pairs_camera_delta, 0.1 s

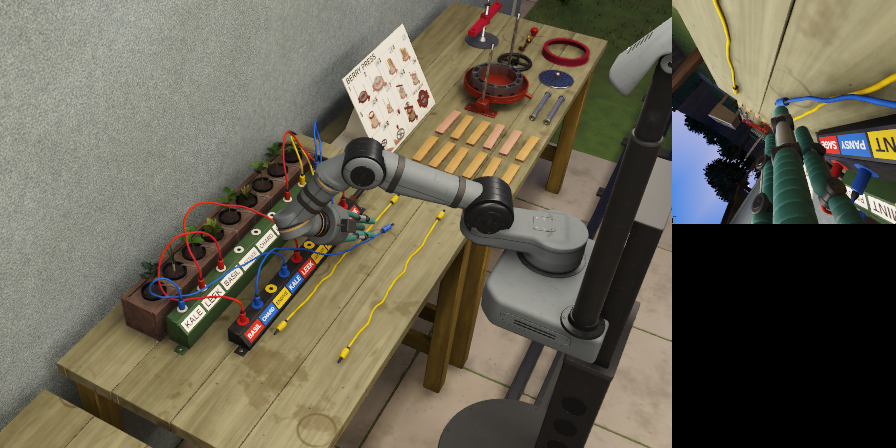R 79 10 2062, 60 5 80, -46 84 29, 25. Base. Camera 1417, 3 -75 -66

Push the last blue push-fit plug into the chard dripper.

position x=+10 y=-1 z=+17 rotation rx=+0.3 ry=+0.5 rz=-3.5 grip=-1 | base forward=+0 left=+0 turn_left=+0.0
